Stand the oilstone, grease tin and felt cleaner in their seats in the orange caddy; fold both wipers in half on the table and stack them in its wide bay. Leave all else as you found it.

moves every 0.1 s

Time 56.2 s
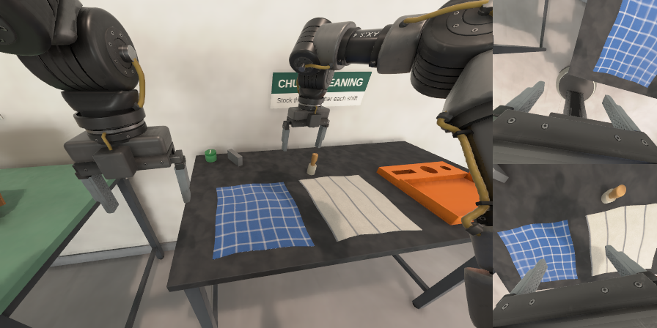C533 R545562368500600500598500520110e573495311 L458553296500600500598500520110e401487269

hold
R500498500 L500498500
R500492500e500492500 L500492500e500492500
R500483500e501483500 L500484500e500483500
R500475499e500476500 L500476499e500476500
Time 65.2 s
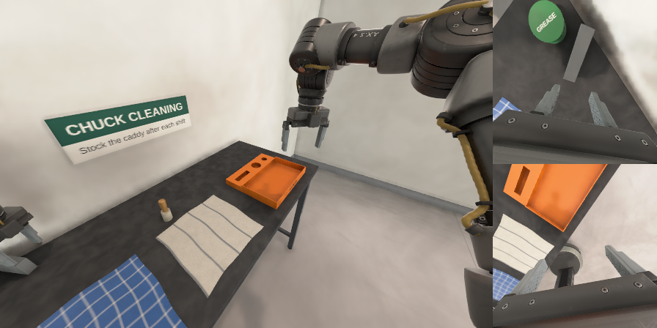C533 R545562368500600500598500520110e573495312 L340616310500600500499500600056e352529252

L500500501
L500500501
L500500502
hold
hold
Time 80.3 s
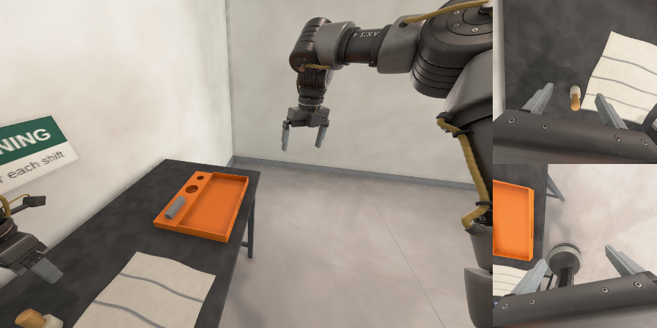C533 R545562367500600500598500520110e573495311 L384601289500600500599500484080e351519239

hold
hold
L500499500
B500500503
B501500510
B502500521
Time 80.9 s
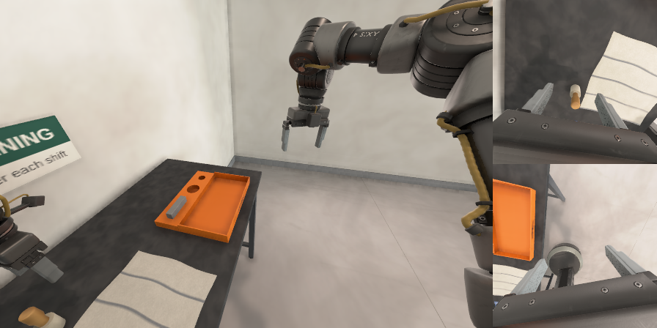C533 R545562367500600500598500520110e573495311 L384600289500600500599500485080e351519240

R499500500 L499500499 B503500534
R497500500 B503500546
B504500555
L499501498 B506500564
R499499500 B507500571
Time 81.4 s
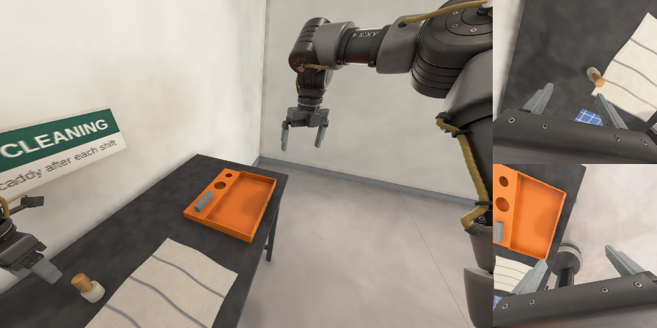C533 R545562368500600500598500520110e575495309 L384601288500600500599500485080e352519242

L500500500 B507500578
L499500500 B507500582
B507501584
B508501587
B508500585
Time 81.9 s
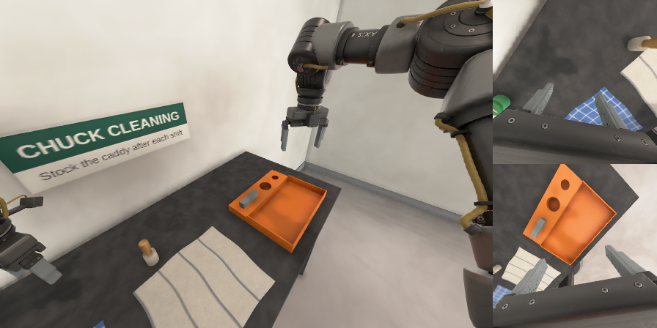C533 R544562368500600500598500520110e575495309 L384601288500600500599500485080e352520242

R500500500 B508500581
B507500578
B507500573
B506500564
R501499499 B505500554
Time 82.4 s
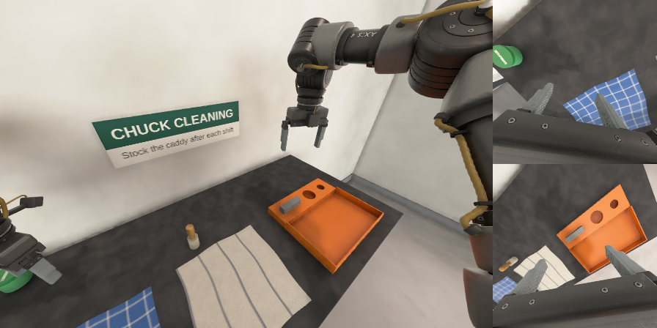C533 R544562368500600500598500520110e575495310 L384601288500600500599500485080e352520241

B504500545
L502499501 B504500533
R502500500 B503500520
R502501500
R503501500 L502500501
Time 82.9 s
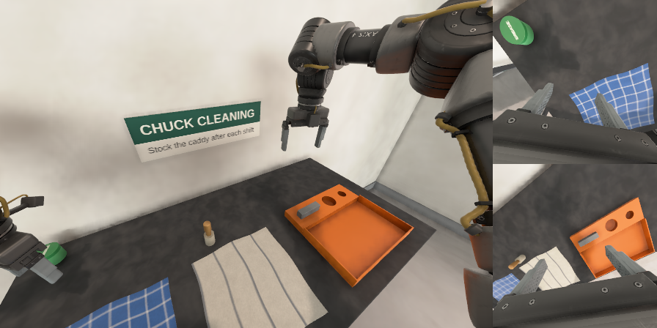C533 R545562367500600500598500520110e573495311 L384601288500600500599500485080e351519238

hold
L501499500
hold
hold
hold
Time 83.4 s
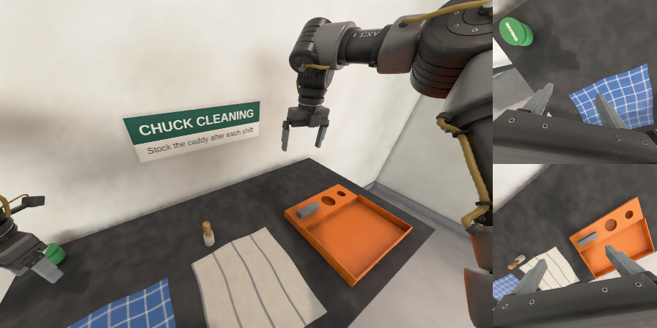C533 R545562368500600500598500520110e573495311 L385601289500600500599500485080e351519239

hold
L487506508500494500500
L473512517500488500500
L461518523500483500500
L457519526500482500500
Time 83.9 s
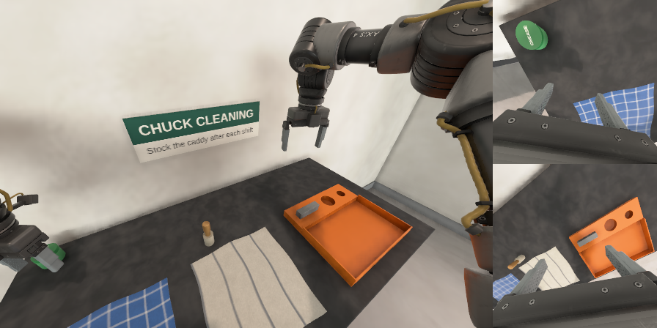C533 R545562368500600500598500520110e573495311 L373605295500600500600500502080e350523240

L455520527500481500500
L456519527500481501500e502509516
L457518525500481501500e504508518
L461516524501483501500e505507519
L466515520501486501500
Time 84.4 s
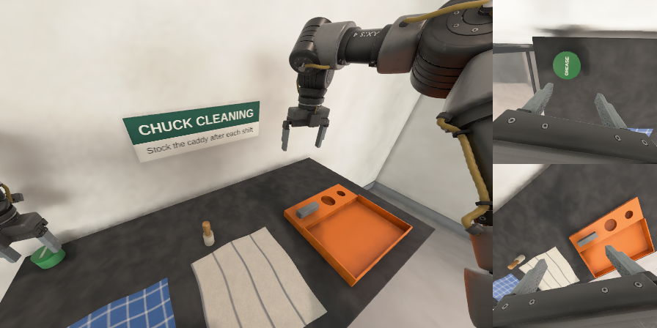C533 R545562368500600500598500520110e573495311 L353614308501600500595500532080e351528248

L473512516501489501500
L485507509
L494502504500497500500
hold
hold
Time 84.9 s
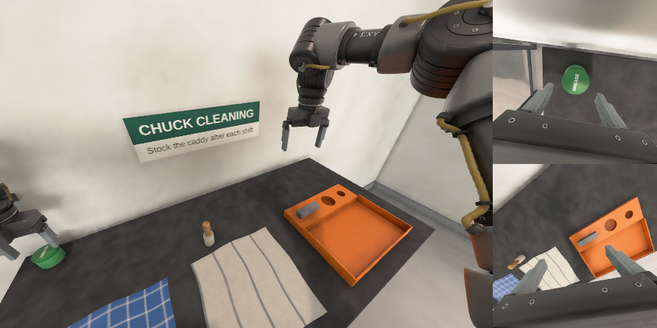C533 R545562368500600500598500520110e573495311 L347617311500600500592500540080e352530253

hold
L498511504
L497522508
L497525507e499519509
L498520503500500500460
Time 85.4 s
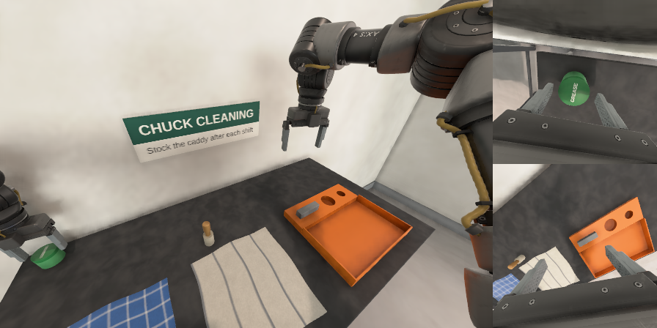C533 R545562367500600500598500520110e573495311 L346624314500600499592500540080e353534256

L499512500501500500460
L500505499501500500460
L501500500
L501500500500500500460
L501500501500500500490
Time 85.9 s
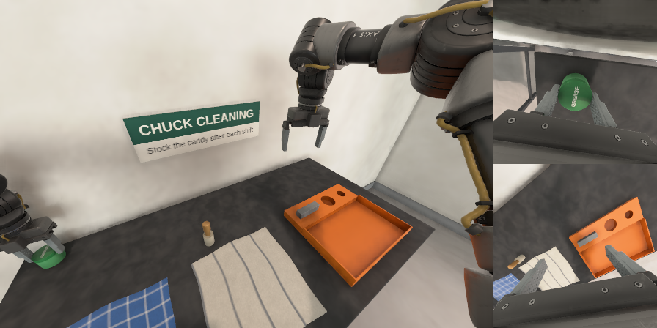C533 R545562368500600500598500520110e573495311 L346627314500600500592500540056e352537256

L500500500500500500490
L500500500500500500490
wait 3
L505485495
L512470492500501500500
L527463496500504500500
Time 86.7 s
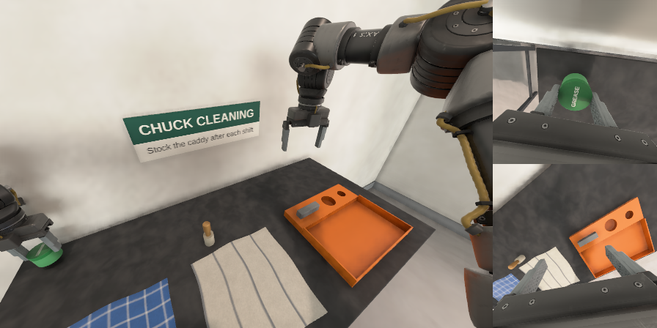C533 R545562367500600500598500520110e573495311 L349620312500600500592500539056e352534253

L540468503500507500500
L549478513500508500500e513483515
L551487519499509500500e517485523
L552492521499509500500e520488528
L552493521500510500500e521491529
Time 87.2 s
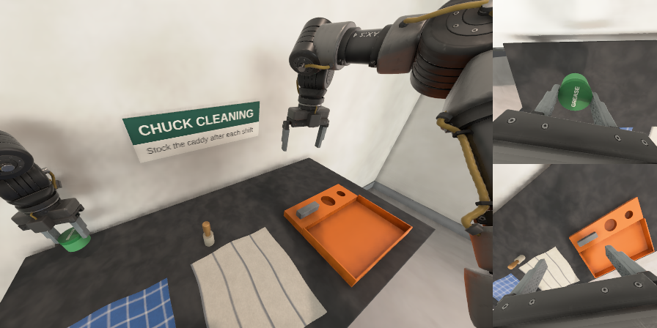C533 R545562367500600500598500520110e573495311 L373611319500600500597500525056e358527260

L553493521500510500500e524491529
L553493522500510499500e527491531
L552494522500509499500
L552494524500509500500
L551496524500509500500
